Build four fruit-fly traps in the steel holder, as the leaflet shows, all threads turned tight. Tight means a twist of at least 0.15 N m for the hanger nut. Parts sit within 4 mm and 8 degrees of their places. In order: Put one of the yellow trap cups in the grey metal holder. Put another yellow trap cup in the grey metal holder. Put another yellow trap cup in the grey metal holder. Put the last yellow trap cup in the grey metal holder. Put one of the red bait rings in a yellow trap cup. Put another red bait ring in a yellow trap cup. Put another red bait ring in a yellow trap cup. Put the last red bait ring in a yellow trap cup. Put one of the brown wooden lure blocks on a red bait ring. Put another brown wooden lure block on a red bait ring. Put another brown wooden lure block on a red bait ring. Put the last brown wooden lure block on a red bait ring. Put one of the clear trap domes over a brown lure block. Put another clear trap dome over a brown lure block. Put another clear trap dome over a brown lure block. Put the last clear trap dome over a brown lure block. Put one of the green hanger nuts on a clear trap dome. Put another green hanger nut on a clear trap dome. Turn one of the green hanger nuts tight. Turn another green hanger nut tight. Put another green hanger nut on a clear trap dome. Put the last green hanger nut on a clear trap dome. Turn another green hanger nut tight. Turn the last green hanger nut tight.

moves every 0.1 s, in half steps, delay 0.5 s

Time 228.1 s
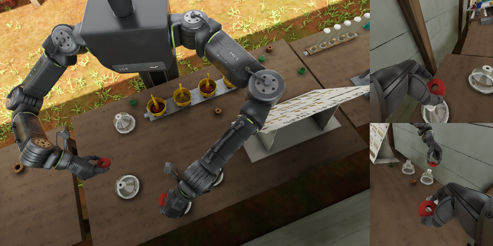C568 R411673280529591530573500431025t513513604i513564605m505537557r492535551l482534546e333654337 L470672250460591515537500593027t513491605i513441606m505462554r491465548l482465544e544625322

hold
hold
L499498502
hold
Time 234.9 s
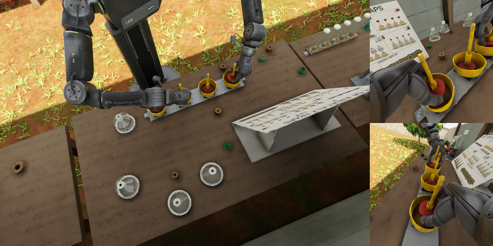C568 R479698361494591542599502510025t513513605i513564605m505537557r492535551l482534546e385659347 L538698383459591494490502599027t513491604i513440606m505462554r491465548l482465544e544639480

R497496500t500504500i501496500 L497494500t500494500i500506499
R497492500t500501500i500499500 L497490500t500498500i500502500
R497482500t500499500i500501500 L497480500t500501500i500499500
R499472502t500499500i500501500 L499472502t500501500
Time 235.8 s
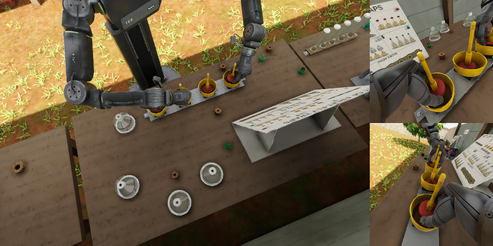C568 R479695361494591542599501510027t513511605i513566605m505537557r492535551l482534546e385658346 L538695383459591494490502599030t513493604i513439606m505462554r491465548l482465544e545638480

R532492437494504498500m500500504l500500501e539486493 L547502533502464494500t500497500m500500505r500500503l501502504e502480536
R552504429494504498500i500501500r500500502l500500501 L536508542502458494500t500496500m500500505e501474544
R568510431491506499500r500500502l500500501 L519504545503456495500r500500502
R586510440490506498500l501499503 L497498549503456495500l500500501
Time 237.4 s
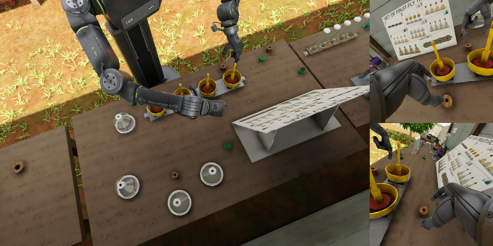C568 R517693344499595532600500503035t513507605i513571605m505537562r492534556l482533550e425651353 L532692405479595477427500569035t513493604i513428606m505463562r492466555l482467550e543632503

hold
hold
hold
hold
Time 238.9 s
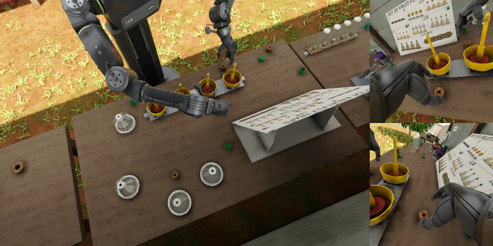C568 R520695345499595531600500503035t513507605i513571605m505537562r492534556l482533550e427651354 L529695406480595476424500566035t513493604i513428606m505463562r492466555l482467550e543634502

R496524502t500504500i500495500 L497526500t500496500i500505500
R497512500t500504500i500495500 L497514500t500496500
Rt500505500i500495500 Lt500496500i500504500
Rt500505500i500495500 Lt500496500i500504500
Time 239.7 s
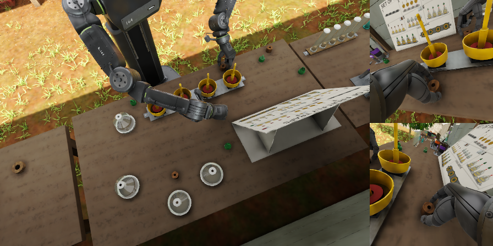C568 R519706344499595530600500503020t513516605i513559605m505537562r492534556l482533550e429655357 L529706406480595477425500566019t513483604i513439605m505463562r492466555l482467550e543638499

Rt500508498i501492498m500500497r500500497l500500498 Lt500494498i501507498m500500498r500500498l500500498
Lt500493498m500500497l501500498
R496492502m500500497l501500498 L497492500t500492499i501507499r500500498
R496478502m500500497r500500498l501500498 L497480500500502500500m500500497r500500498l501499498
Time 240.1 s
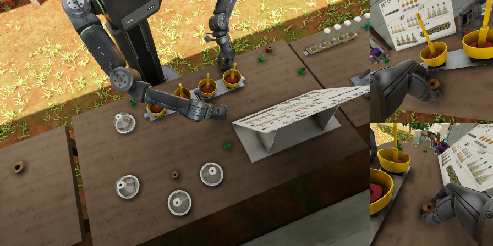C568 R519706344499595530600500503014t513520605i513556606m505537562r492534556l482533550e429655357 L529706406480595477425500566014t513479605i513442606m505463562r492466555l482467550e543638499

R488454504500502500500r500500498e481482479 L499460502500504500500r500500498
R475430507e461476465 L499436504500508500500m500500497r500500498l500500498
R455412512500504500500m500500498r500500498l500500498 L502414501500516500500
R432406521500508500500 L504398498500526500500i501507498m500500497r500500498l500500498
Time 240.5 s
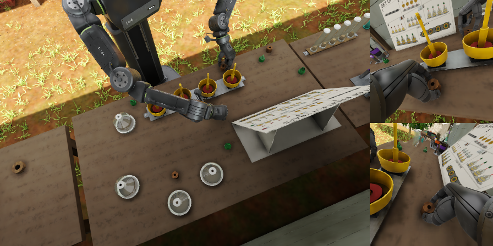C568 R520706345499595530600500503013t513520604i513555605m505537559r492534553l482533548e429655357 L529706406480595477425500566013t513479604i513443605m505463559r492466553l482467548e543638499

R414404528500512500500 L509390487500536500500
R404404535503514500500 L515384472498542499500
R400406538503516500500m500500499r500501499l500501499 L519388455498544499500t501493498r500499499l500499499
R399408539503516500500 L521392442498542499500
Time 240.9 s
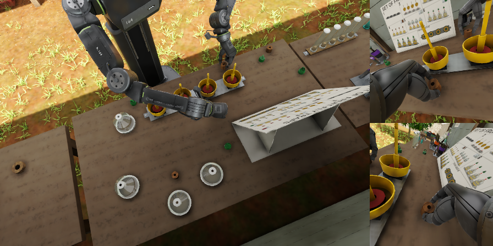C568 R517696345499595530600500501013t513520604i513555605m506537556r492534551l483533546e422652352 L530697406479595478427500569013t513479604i513443605m505463556r492466551l482467546e543633502

R404416540502518501500 L522408434500540500500
R408426541502518501500e415466482 L521428429499536502500e514470432
R416442539502518501500t501507499r499501499l500501500 L518452432499532502500
R426460536502516501500 L518474437498526499500
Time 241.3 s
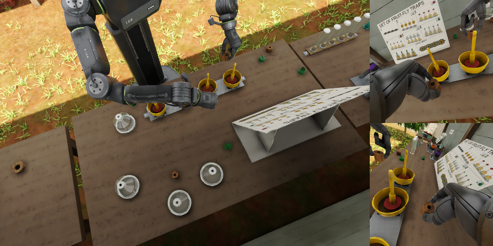C568 R502680351502596530600500493013t513520604i513555605m506537555r492534550l482533545e404649344 L532678403475595483444500583013t513479605i513443605m505463554r492466549l482466544e543626503

R443478529502512501500 L513494450498518499500
R462496520502508501500 L507508469498510499500
R479506512 L503512482
L502508494500502500500
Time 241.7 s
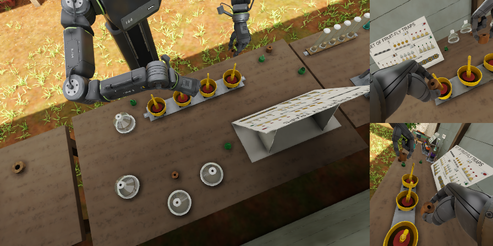C568 R489669356506596529599499484013t513520604i513555605m506537554r492534549l482534544e389644341 L535666393472595489461500592013t513479604i513443605m505463554r492465549l482466544e545621493

R495502504
hold
hold
hold
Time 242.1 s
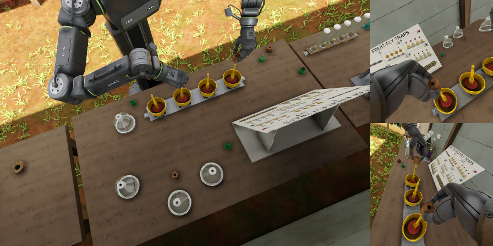C568 R480665361507595529597500477013t513520605i513555605m506537554r491535548l482535544e382643341 L538665385471595491471500596013t513479604i513443605m505463554r492465549l482466544e546621486

R499502502 L496500502500500497500
R498506499 L495504504
R498508499 L494508505500500497500
R498512499 L495512504
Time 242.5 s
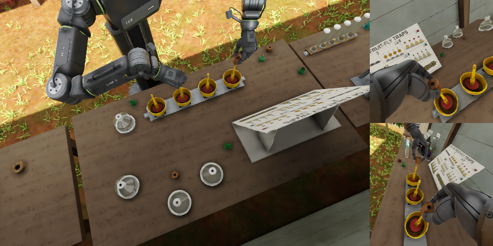C568 R479666361507595530597500477013t513520605i513555605m506537554r491535548l482535544e381643341 L538666384471595492472500596013t513479604i513443605m505463554r492465549l482466544e546622485

R497512500 L498514503501500498500
R499514502 L499514502
R499512502 L499512502
R499510502 L499508502
hold
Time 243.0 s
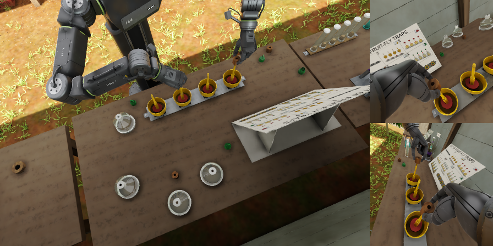C568 R479667361507595530597500477013t513520605i513555605m506537554r491535548l482535544e381643341 L537667384472596491472500596013t513479604i513443605m505463554r492465549l482466544e546622486

hold
L497500500
hold
hold
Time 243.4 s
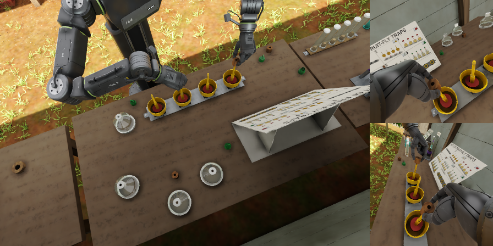C568 R479670361507595530597500477013t513520605i513555605m506537554r491535548l482535544e381644341 L537670385472596492472500596013t513479604i513443605m505463554r492465549l482466544e546623486

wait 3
R500500503
hold
L499498502
hold
hold
R496516502501502498500 L499518502
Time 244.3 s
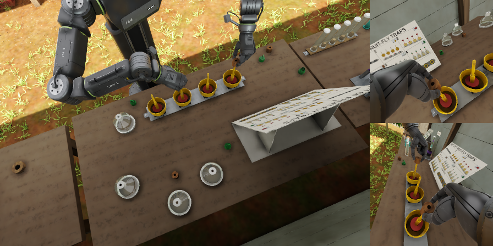C568 R479670361507595530597500477013t513520605i513555605m506537554r491535548l482535544e381645341 L537670384472596492472500596013t513479604i513443605m505463554r492465549l482466544e546623486

R494536501 L499538502
R496558499 L499558502
R497568500 L499566502
R499564502 L499564502e500522490
R499554502 L499554502e500516490
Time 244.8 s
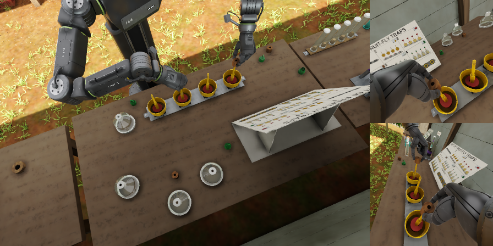C568 R479672361508595530597500476013t513520605i513555605m506537554r491535548l482535544e381645341 L538672384472596492472500596013t513479604i513443605m505463554r492465549l482466544e546623486

R499536502 L499536502t499493499r500499499e500510490
R497520500498500499500 L497522500
hold
R499504502
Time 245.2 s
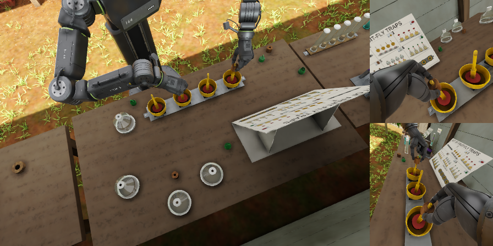C568 R479681361508595530597500476013t513520605i513555605m506537554r491535548l482535544e379649343 L538681384472596492472500596013t513479604i513443605m505463554r492465549l482466544e546627485

hold
R499500502
hold
hold
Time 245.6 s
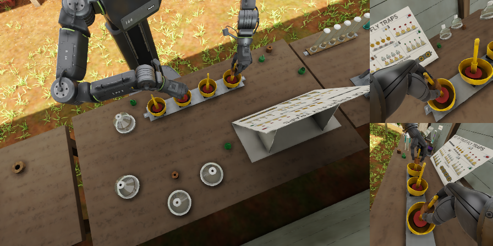C568 R479686361508595530597499476013t513520605i513555605m506537554r491535548l482535544e378651344 L538686384472596492472500596013t512479605i513443605m505463554r492464548l482466544e546628484

Rt500504499i500496499 Lt500496499i500503499
R497496500t499500500i500499500 L499496502t501500500i500501500
R497492500t500499500i500501500 L499492502t500501500i500499500
R497486500t500498500i500502500 L499486502t500502500i500498500
R498476496t500498500i500502500 L500478503t499502500i500498500
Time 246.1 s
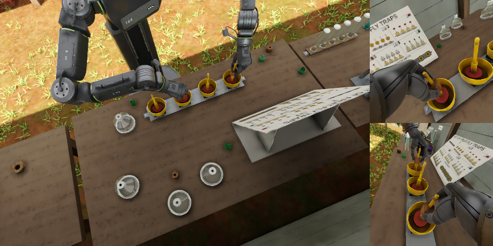C568 R479686361508595530597499476013t513520605i513555605m506537554r491535548l482535544e378651344 L538686384472596492472500596013t512479605i513443605m505463554r492464548l482466544e546628484

R498468486500504500500t500497500i500503500 L505470506t499503500i500497500
R494468457500512500500t500493500i500509500m500500503r500499502l500499502 L521470512499500502500t500508500i500492500m500500503r500501502l500500501
R490478427500522500500t500488500i500514500m500500505r500499504l500499503 L541478522t500511500i500488500m500500505r500501504
R487496396500530500500t500491500m500499506r500499503l500500503 L567498533m500501506l500501504
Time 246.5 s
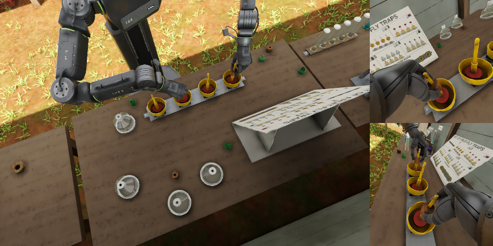C568 R479685361508595530597499476016t513518605i512557606m506537554r491535548l482535544e378651344 L538685384472596492472500596016t512481605i513442605m505463554r492464548l482466544e546628484

R486512378500536500500m500500505l500500502 L587516544500498500500m500500505r500500503
R482522365500540500500r500500502 L599530554t501502500l500500503
R483526361500542500500l500500501e491492499 L602534564500498500500r500500502l500500501
R484526359500542500500l500500501e504496498 L600534573500498500500m500500501l500500501
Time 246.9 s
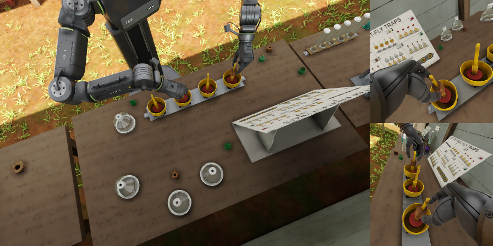C568 R479681355510595529595499470026t512512605i512565606m506537557r491534550l482534546e377649343 L541681386472596492472500596026t512487605i513434605m505463557r492465550l482466545e546627486

R484524359498542499500r500500502e515498496 L597530578500496500500
R484524359497542500500 L595526584r500501501l500500501
R486522360497544500500l501500501 L590524588500498500500
R487522359499544502500r500500501 L585520591499498502500r500501501l501501501e495510521
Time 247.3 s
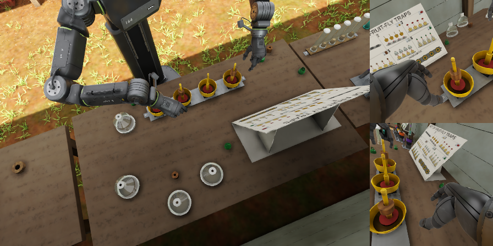C568 R476684333516595527587500450035t512507605i512571606m506537562r491534553l481534548e374648343 L557685394471595491471500596034t513493605i513429605m505463562r492465553l482466548e545630492

R487520362499544502500 L579518592e493506520
R490518368500542500500l500499501 L566510590500498500500
R491516381498540499500 L551504584500498500500
R494512398497534500500 L536504574
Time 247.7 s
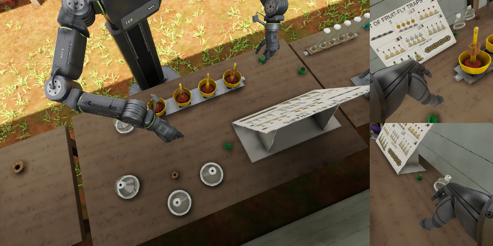C568 R474688306522595522570500429035t512507605i512571606m506537562r491534555l482534549e377648343 L575691409471595491470500595034t513493605i513429605m505464562r492466555l482467549e544633497

R496514419497528500500 L525506562500498500500
R497516444497520500500 L516512543
R497520469497514500500 L508514527
R498514486 L501510513
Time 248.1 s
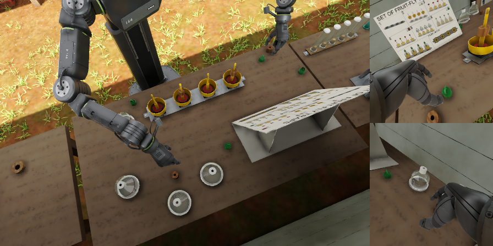C568 R472691286526595518554501416035t512507605i512571606m506537562r491534555l482533550e386648342 L586692422470595490469500595034t513493605i513429605m505464562r492466555l482468550e543633501

R498508496
hold
hold
hold
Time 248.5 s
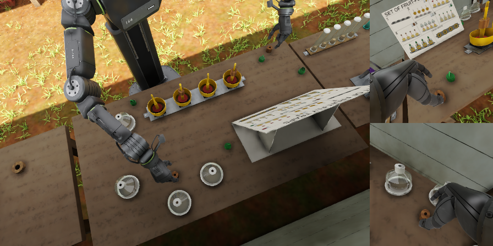C568 R472694275528595514542501409035t512507605i512571606m506537562r491534555l482533550e395647342 L589694430470595490468500595034t513493605i513429605m505464562r492466555l482468550e542634504

R499512502t500504500i500496500 L497510500t500496500i500505500
R499526502 L497524500
R499540502t500504500 L497538500t500496500i500505500
R497546500t500504500i500495500 L499546502t500496500i500505500
R499542502t500504500i500495500 L499544502501498498500t500496500i500505500
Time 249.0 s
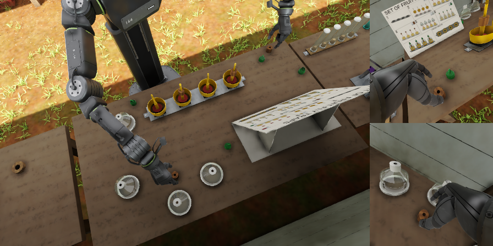C568 R472695274528595513541500409035t512507605i512571606m506537562r491534555l482533550e396648342 L589695431470595490468500595034t513493605i513429605m505464562r492466555l482468550e542634504

R499536502t500504500i500495500 L496536502t500496500i500505500
R497524500t500504500i500494500 L496522502t500496500i500505500
R497514500t500504500i500494500 L496512502t500496500i500505500
Rt500504500i500493500 L499504502500500500500t500496500i500505500
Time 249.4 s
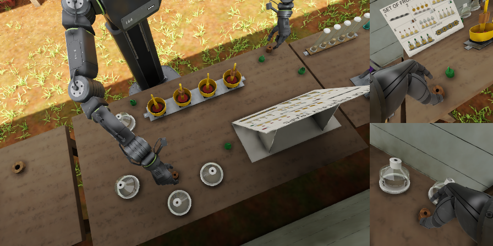C568 R472700274528595513541500409029t512510605i512568606m506537562r491534555l482533550e397650343 L589700431470595490468500595028t513489605i513434605m505464562r492466555l482468550e542637503

Rt500505500i500493500 Lt500495500i500505500
Rt500505500i500493500 Lt500495500i500505500
Rt500505500i501493500 Lt499495500i500505500
Rt500504499i501495498 Lt499496499i500504499
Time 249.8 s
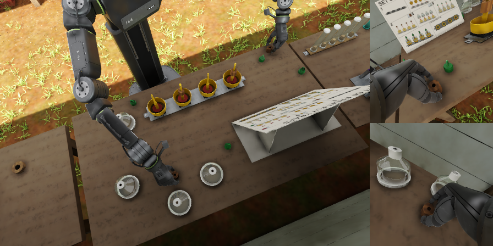C568 R472706274528595513541500409020t513516605i513560606m506537562r491534555l482533550e400652344 L589706431471595490467500594019t513484605i513441605m505464562r492466555l482468550e542639502

Rt501508498i502491497m500500498r500500498l501500498 Lt500492498i501508498m500500498r500500498l500499498
Ri501492497m500500497 Lm500500497l500500498
Rt501511498i501491498r500500497 Lt501490498i501509498r500500497
R498492503t501510498m500500497l500500498 L496490499m500500497l500500498
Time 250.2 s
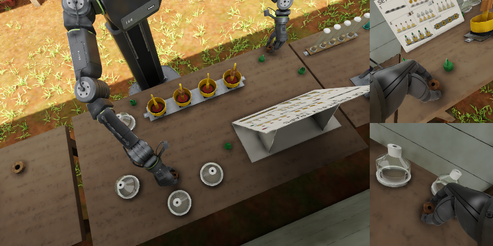C568 R472706274528595513541500409014t513519605i512555606m506537562r491534555l482533550e400652344 L589706431471595490467500594014t513480605i513444606m505464562r492466555l482468550e542639502

R497482505500498500500r500500498 L492476497m500500497r500500498
R494466515500494500500 L480458491500502500500
R493452531500490500500i501490497m500500497r500500498l500501498 L459442481500506500500m500500497r500500498l501499498
R489448554500482500500 L434434466500510500500e496464527
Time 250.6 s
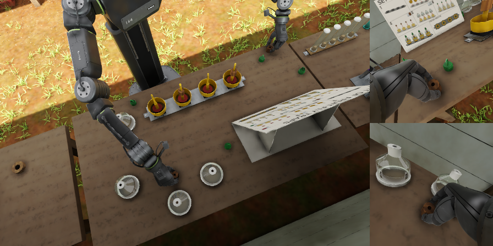C568 R472706274528595513541500409014t513519605i513553606m506537559r492534553l482533548e400652344 L589706431471595490467500594013t513480605i513445606m505463560r492466553l482467548e542639502

R485450577500472500500e423488492 L411432452500512500500e497466522
R479454596501466498500m500500499r500501498l500501498e413486495 L397436442500514500500m500499498r500499498l500499499e499470516
R474458606501462498500 L389440435500514500500
R472458610503460500500 L391440433500512500500
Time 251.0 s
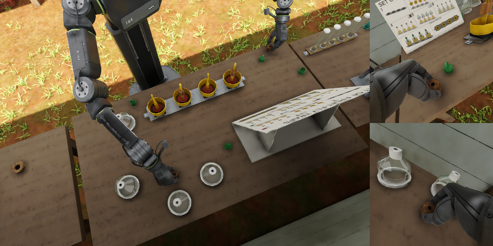C568 R472703275528595513542500409013t513520605i513554606m506537557r492534552l482533547e396651343 L588702430471595490468500595012t513479605i512445606m506463557r492466551l482467546e542636504

R472454610502460501500 L391438429499512502500
R470452609502460501500 L394438428499510502500r499499499
R471450607502462501500 L395436426499510502500
R470448606503462500500 L395438426499508502500
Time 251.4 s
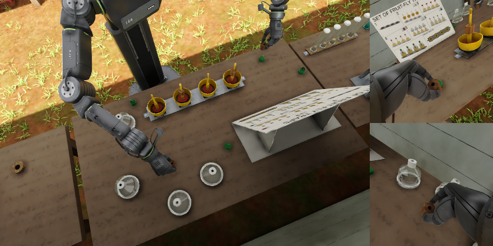C568 R469694290525595517558499418013t513519605i513553606m506537555r492534549l482535544e381649343 L571690421471595493475500597013t513479605i512445606m506462554r492466549l482466544e541631508

R468446605503462500500 L396438425499508502500e515482447
R468444605503462500500 L396440425498508499500e515478440
R466444604502464501500 L396444422498508499500e515476430
R466446601502464501500 L397452420500506500500
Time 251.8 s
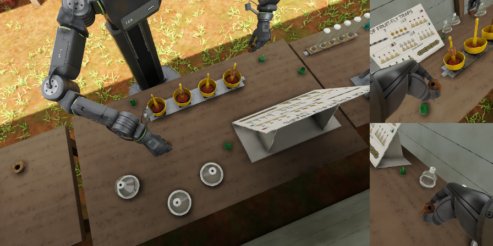C568 R465687306521595521572499431013t513519605i513553606m506537555r492535549l482535544e369646344 L555681410470595495481500598013t513479605i512445606m506462554r492465548l482465544e542629505

R465446598502466501500 L397458418499504502500
R466450591503468500500 L399468417499504502500
R467456582503472500500 L406478422
R471464570503476500500 L419490431e496488414
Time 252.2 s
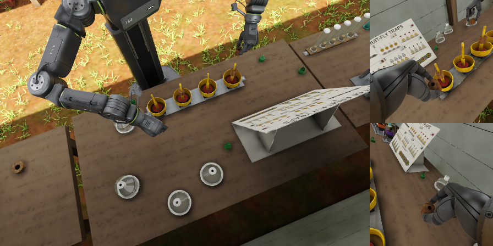C568 R460677325516595526587499450013t513519605i513553606m506537555r492535549l482535544e360641346 L536670396470595496486500599013t513479605i512445606m506462554r491465548l482465544e545625496

R474474558502480501500 L434500441
R481484545500484500500 L451506456
R485498531 L466512471
R492504519 L480512486
